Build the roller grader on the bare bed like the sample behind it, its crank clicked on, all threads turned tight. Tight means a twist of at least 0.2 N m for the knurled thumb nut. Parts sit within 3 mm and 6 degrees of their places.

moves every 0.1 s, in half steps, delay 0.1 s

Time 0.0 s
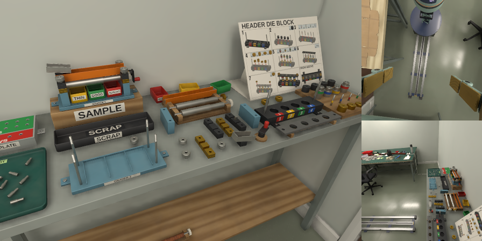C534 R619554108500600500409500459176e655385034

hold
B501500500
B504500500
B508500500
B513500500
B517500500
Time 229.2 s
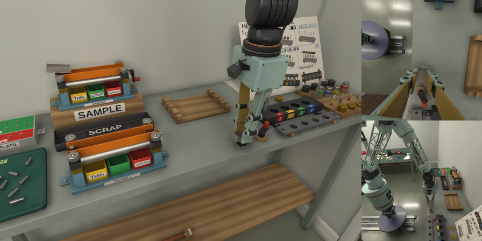C534 R549605396500600500467500594027e557418338

hold
R500466500
R500430500
R494398495
R482390494
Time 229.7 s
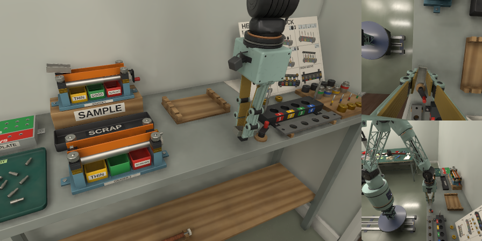C534 R549598396500600501467499594027e557414333

R456400485
R427426476
R399460469497498500500
R384482463497496500500
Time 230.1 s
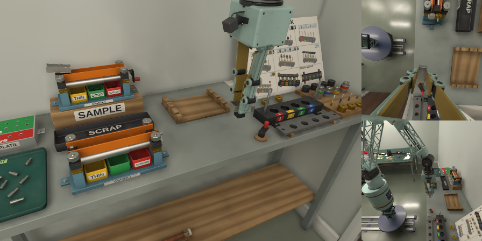C534 R541577393500600501467499594027e554402317

R377496462499496502500
R376500461498496503500
R377500459
R377500459499498504500
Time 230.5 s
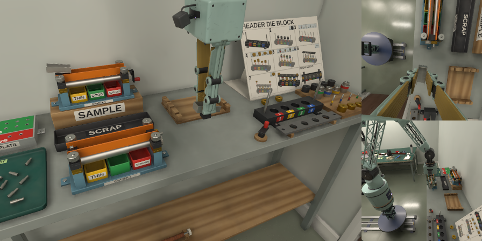C534 R515575384502600501465500594027e539401311

R377498459499496504500
R377498459
R378500460
R377500459499496504500
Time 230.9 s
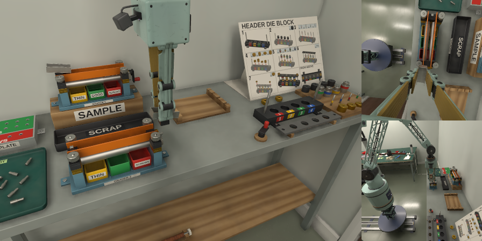C534 R488574375502600501463500593027e525402306

R377500459
R380500459499496504500
R386500464
R395500466496498505500
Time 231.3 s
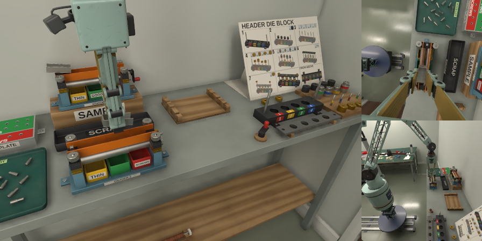C534 R462574366502600501461500592027e511404301

R414502470496498505500
R432504477499498504500
R457512487
R479516494
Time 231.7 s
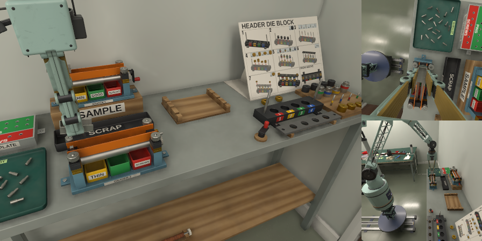C534 R443574360502600500459500591027e501408298

R494514498
hold
hold
hold
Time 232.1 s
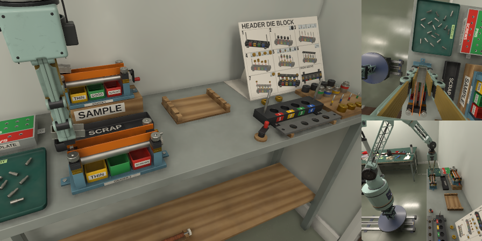C534 R440576359500600500459500591027e499409299

R500512500
R500524500
R499524502
R500514500
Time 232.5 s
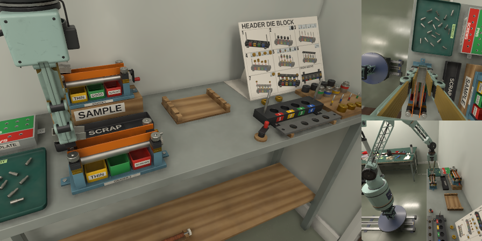C534 R440579359500600500459500591027e498410300

R500504500500498503500
hold
R502498501500500500500
R500500500
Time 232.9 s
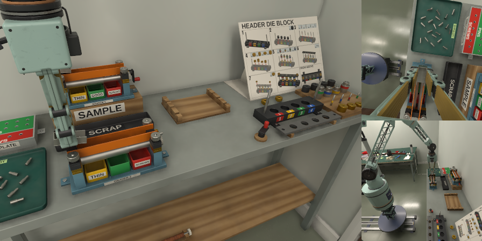C534 R440581359499600500459499591027e498411300

hold
hold
R500504500
R500510500
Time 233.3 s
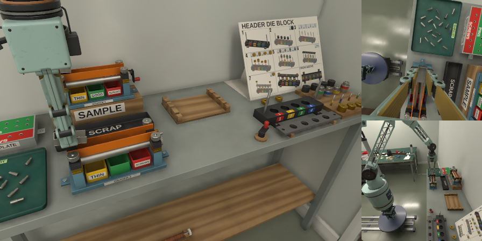C534 R440581359500600500459500591027e497411300

R500512500
R500510500
hold
hold
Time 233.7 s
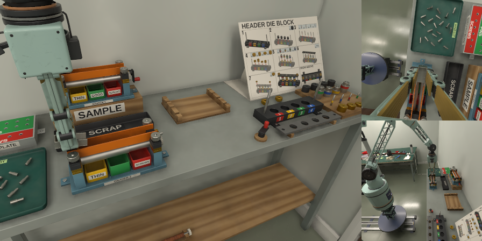C534 R440583359500600500459500591027e497412301

hold
R500502500500500500510
R500500500500500500507
hold
hold
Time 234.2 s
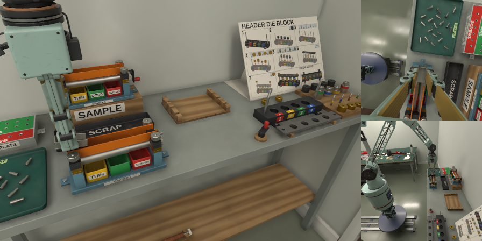C534 R440583359500600500459500591030e496412301

hold
hold
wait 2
R503472500
R506444502
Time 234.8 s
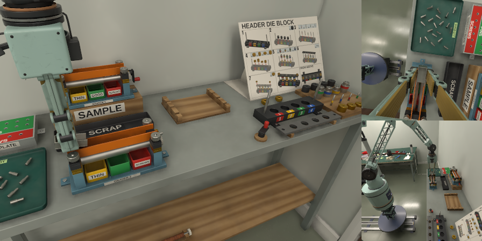C534 R440583359500600500459500591034e497412301

R523434506501498498500
R542450515501494498500
R570478524502490497500
R596502530505488494500
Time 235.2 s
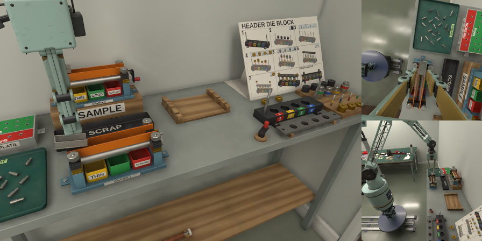C534 R445571360500600501457499590034e504405297

R606518533505488494500
R612520535506488492500
R614522536506486492500
R614524536506486489500
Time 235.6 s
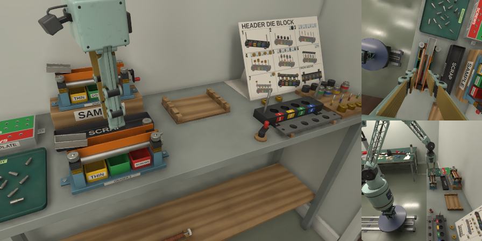C534 R467573368502600505449497586034e514402300

R614522536506488489500
R612522535507488491500
R615522535507486491500
R612522535506486489500
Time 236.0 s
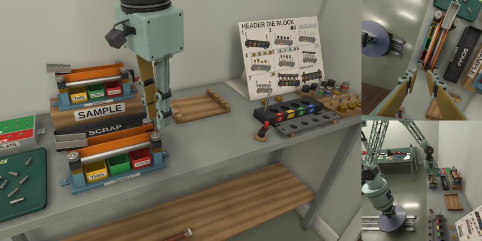C534 R492578376506599509440496580034e524401305

R612524535507486488500
R614522536507488488500
R614522536507488488500
R614522536507486488500
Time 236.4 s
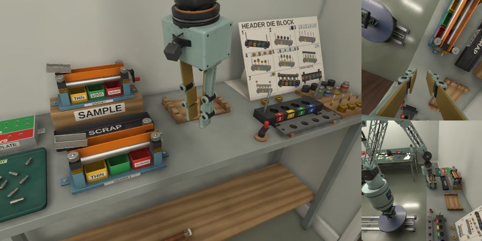C534 R517583384510599514432496573034e534402311

R612522535506486489500
R612522535506488489500
R606522533506490489500
R596520530506490489500
